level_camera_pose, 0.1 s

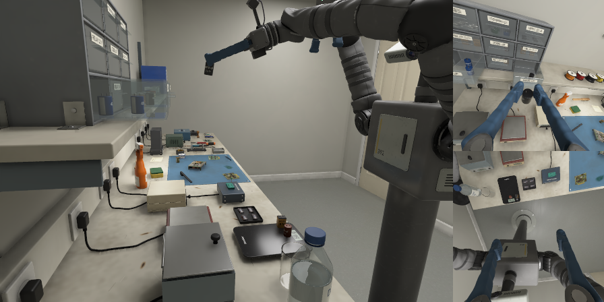R 329 -143 923, 0 100 0, -20 0 98, 124. L -46 -80 775, -93 38 -1, -4 -6 100, 23. Camera 485, 0 24 97, 100 -2 0
R582464481500600500480500598124 L489480444407538499496494600023

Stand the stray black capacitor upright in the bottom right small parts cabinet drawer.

L478480443407536498496495600015
